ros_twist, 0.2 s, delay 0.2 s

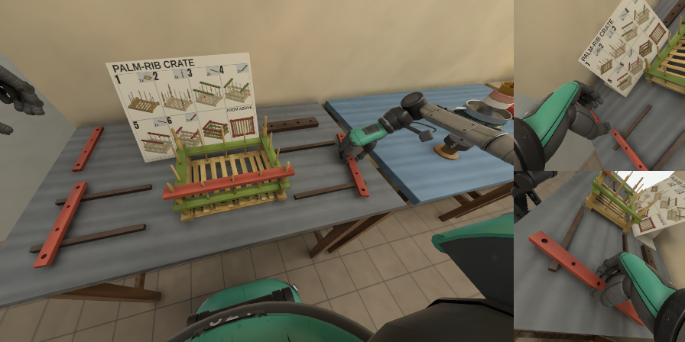R 457 -459 20, -5 1 -100, 21 98 0, 20, tips 16 30 124, 21 66 125, 4 65 125, -13 63 122, -27 63 109. L 492 330 273, 1 0 -100, -94 34 -1, 40, tips 15 -19 125, 21 -74 125, 4 -74 125, -12 -75 121, -27 -77 109. Base. Head -14 44. Camera 134 -19 465, 60 -17 -78, -23 -97 3

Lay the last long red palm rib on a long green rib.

right_twist: {linear: {x: 0.001, y: 0.000, z: 0.149}, angular: {x: 0.00, y: 0.00, z: 0.00}}
right_gripper: {position: 0.005}
right_thumb: {thumb_x: 0.000, thumb_y: 0.000, thumb_z: 0.000}
right_index: {index_x: 0.000, index_y: 0.000, index_z: 0.000}
right_middle: {middle_x: 0.000, middle_y: 0.000, middle_z: 0.000}
right_ring: {ring_x: 0.000, ring_y: 0.000, ring_z: 0.000}
right_little: {little_x: 0.000, little_y: 0.000, little_z: 0.000}
left_twist: {linear: {x: 0.000, y: 0.000, z: 0.000}, angular: {x: 0.00, y: 0.00, z: 0.00}}
left_gripper: {position: 0.040}
left_thumb: {thumb_x: 0.000, thumb_y: 0.000, thumb_z: 0.000}
left_index: {index_x: 0.000, index_y: 0.000, index_z: 0.000}
left_middle: {middle_x: 0.000, middle_y: 0.000, middle_z: 0.000}
left_ring: {ring_x: 0.000, ring_y: 0.000, ring_z: 0.000}
left_little: {little_x: 0.000, little_y: 0.000, little_z: 0.000}
cmd_vel: {linear: {x: 0.000, y: 0.000}, angular: {z: 0.00}}
head: {pan: 0.00, tilt: 0.00}
